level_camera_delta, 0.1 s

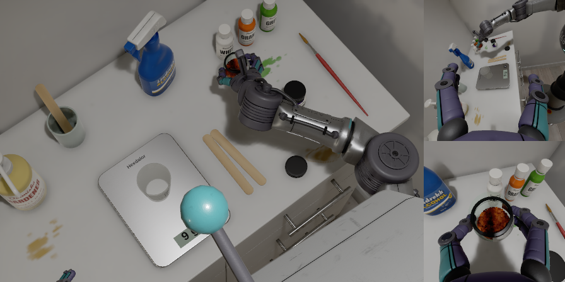R 20 1101 563, -20 61 76, 93 -13 35, 42, tips 0 -29 96, 8 24 97, -8 25 97. L -185 892 103, 58 39 71, 57 43 -70, 83, tips 0 50 96, 8 -49 97, -8 -49 97. Camera 1211, -2 94 35, 100 2 0

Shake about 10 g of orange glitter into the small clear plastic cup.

R480484479503473491485t500516498i500489498m500486498
